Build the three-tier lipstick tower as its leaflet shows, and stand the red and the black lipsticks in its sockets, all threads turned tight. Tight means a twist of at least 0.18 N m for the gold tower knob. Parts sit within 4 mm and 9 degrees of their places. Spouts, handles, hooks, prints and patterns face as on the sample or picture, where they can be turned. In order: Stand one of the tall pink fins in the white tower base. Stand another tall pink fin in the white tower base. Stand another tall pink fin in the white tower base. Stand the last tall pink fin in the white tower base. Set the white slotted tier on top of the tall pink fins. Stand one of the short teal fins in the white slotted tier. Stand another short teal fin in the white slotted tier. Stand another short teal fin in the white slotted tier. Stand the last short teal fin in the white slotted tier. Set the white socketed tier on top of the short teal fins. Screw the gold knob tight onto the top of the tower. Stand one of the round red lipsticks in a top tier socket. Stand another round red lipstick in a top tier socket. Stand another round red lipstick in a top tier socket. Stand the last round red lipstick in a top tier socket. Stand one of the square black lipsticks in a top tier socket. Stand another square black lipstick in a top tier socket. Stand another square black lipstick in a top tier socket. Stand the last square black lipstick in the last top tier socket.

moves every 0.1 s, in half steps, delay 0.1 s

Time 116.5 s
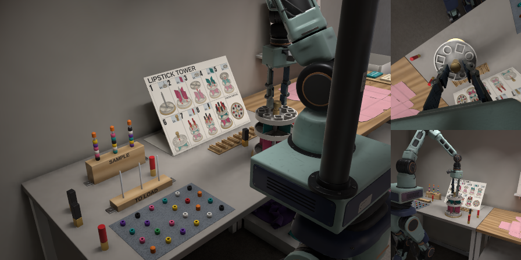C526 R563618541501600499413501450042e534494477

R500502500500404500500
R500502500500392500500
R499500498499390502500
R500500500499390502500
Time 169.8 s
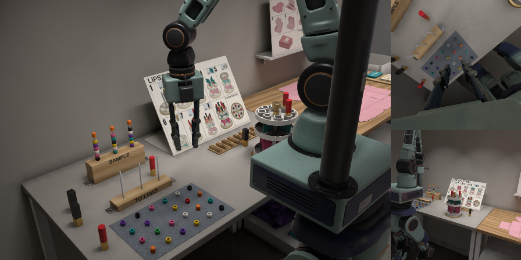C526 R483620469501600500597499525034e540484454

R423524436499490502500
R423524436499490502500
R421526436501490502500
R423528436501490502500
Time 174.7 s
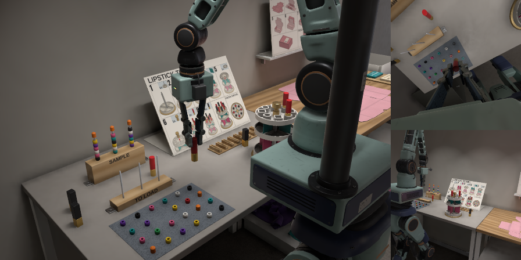C526 R497619484499600499590501544017e550482456

R581472572
R579472572
R579472572
R577474573
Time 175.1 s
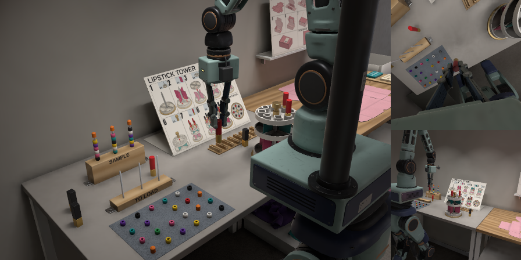C526 R515612499499600499590501544017e558480452

R578474575
R580474574
R580478574
R580482574
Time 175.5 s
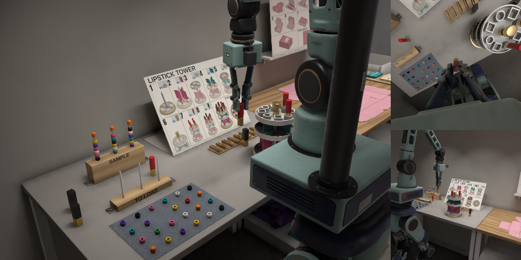C526 R533607515499600499590501544017e562480454

R580484574
R579490572
R560510554
R536524534
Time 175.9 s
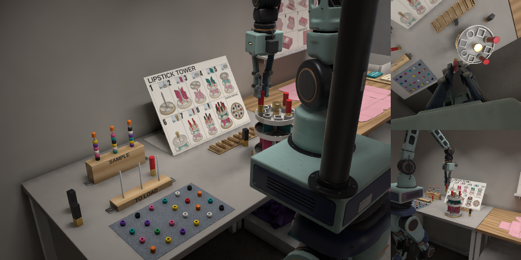C526 R551604530500600499590501544017e562482461

R514520515
hold
hold
hold
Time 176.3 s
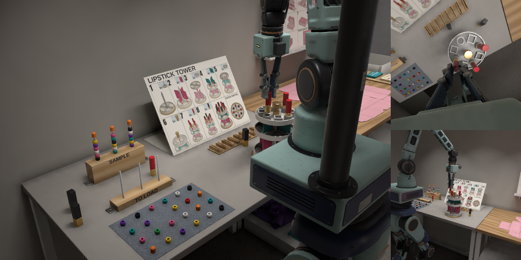C526 R554607532500600500590500544017e562482464

R500502500
R498506501
R499508502499500502500
R499508502
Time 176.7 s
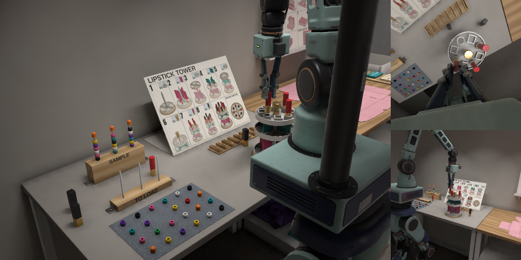C526 R553608533500600500590500544017e562483465

R499508502
R498510501
R499510498
R499510498
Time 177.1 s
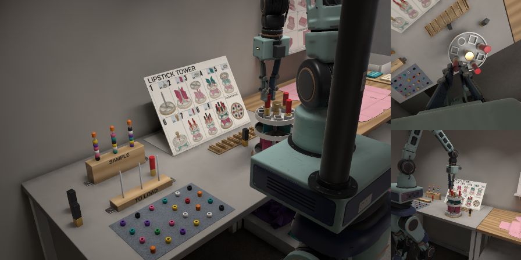C526 R553610533499600499590501544017e562483466

R500512500
R500512500
R500510500
R500510500
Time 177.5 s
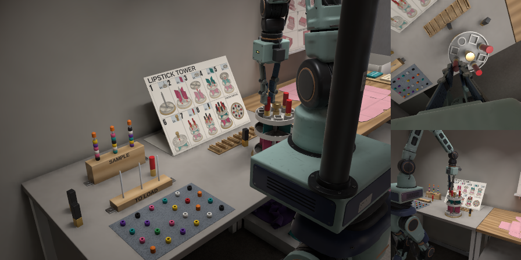C526 R553613533499600499590501544017e561484468

R500510500
R500512500
R500510500
R500500500
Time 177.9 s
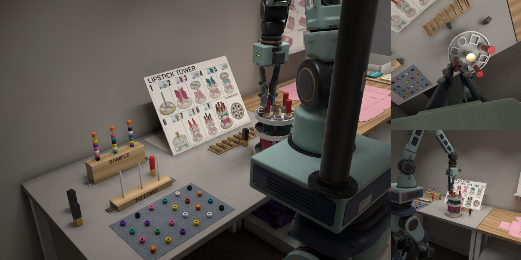C526 R553615533499600500590501544017e561484469

hold
hold
hold
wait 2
R500500500500500500513
